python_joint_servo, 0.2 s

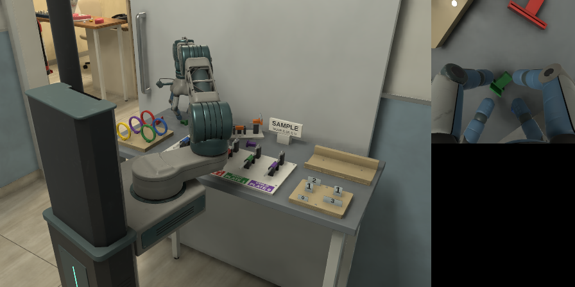R joints 18 -72 57 48 1 75 45, 532 368 46, 0 0 -100, 99 14 0, 45, tips 0 -32 158, 32 0 158, 0 32 157, -33 0 158. Torso joints 574. Base. Camera -541 -725 682, 68 58 -45, 65 -76 1
arm.servo_j([0.322, -1.254, 0.994, 0.844, 0.009, 1.305, 0.782])
arm.gripper.move(0.045)
arm.move_thumb(0.000, -0.032, 0.158)
arm.move_index(0.032, 0.000, 0.158)
arm.move_middle(0.000, 0.032, 0.157)
arm.move_ring(-0.033, 0.000, 0.158)
torso.move(0.574)
base.move(0.000, 0.000, 0.000)

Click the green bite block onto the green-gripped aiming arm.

arm.servo_j([0.335, -1.269, 1.024, 0.864, 0.006, 1.254, 0.777])
arm.move_thumb(0.000, -0.032, 0.157)
arm.move_middle(0.000, 0.033, 0.157)
arm.move_ring(-0.032, 0.000, 0.158)
